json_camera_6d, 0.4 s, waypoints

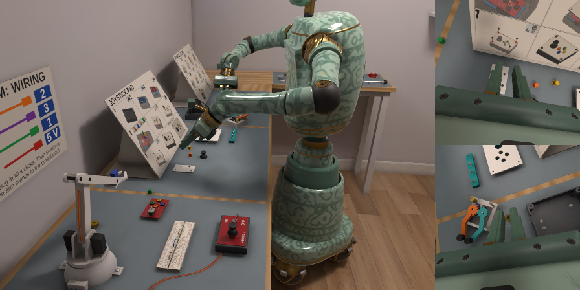R 22 -208 1566, -18 94 -30, -97 -11 24, 11. L -113 -4 1136, -70 60 40, 15 -42 90, 18. Base. Camera 1372, -1 -90 -43
{"right": {"position": [0.022, -0.208, 1.566], "rotation": [-0.188, -0.335, -0.923, -0.966, -0.106, 0.235], "gripper": 0.011}, "left": {"position": [-0.113, -0.004, 1.136], "rotation": [-0.702, -0.683, -0.200, 0.151, -0.418, 0.896], "gripper": 0.018}, "base": [0.000, 0.000, 0.000]}

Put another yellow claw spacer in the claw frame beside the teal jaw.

{"right": {"position": [0.041, -0.188, 1.529], "rotation": [-0.179, -0.335, -0.925, -0.969, -0.100, 0.224], "gripper": 0.000}, "left": {"position": [-0.113, -0.004, 1.136], "rotation": [-0.702, -0.683, -0.200, 0.151, -0.418, 0.896], "gripper": 0.018}, "base": [0.000, 0.000, 0.000]}
